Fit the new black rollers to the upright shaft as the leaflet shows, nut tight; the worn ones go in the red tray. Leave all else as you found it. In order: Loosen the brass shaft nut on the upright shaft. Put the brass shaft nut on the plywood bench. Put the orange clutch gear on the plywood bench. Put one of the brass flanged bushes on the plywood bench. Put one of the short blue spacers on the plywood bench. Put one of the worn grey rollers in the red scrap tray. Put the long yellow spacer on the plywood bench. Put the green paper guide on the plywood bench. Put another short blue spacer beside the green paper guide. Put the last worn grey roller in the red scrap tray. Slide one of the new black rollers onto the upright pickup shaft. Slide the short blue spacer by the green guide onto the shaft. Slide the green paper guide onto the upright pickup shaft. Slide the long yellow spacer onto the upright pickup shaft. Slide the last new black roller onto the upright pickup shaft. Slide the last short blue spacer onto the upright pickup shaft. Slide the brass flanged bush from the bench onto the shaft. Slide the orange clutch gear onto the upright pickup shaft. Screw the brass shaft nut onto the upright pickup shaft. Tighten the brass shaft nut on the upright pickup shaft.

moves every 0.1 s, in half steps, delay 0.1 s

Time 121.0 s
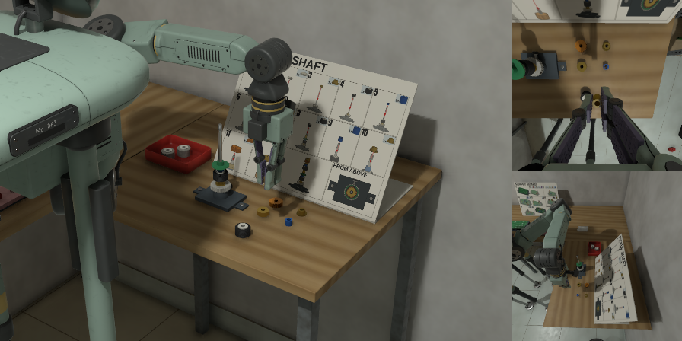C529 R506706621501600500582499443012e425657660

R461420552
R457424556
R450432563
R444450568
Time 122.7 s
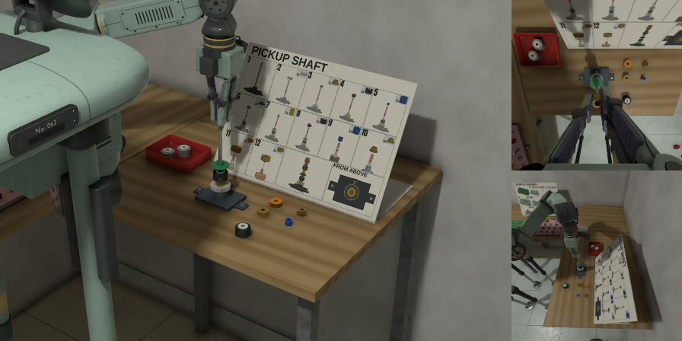C529 R484692650500600500582500443012e398658655

hold
hold
R500500500
R500504500
R500526500
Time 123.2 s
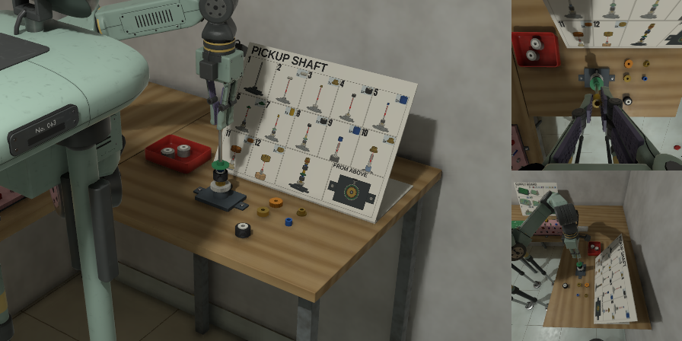C529 R484693650500600500582500443012e397659655

R500552500
R502576500
R502582500
R502564500
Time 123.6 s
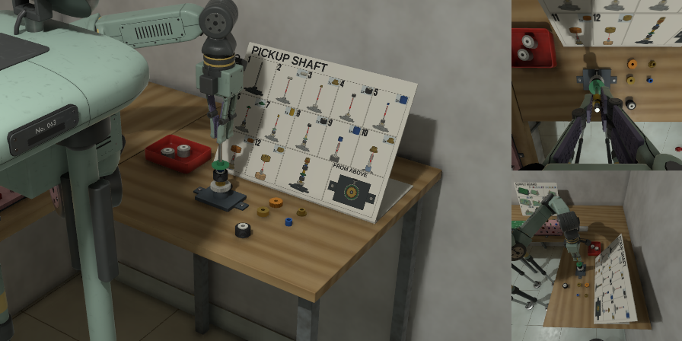C529 R484708650500600500582500443012e396665657

R502540500
R500520500
hold
hold
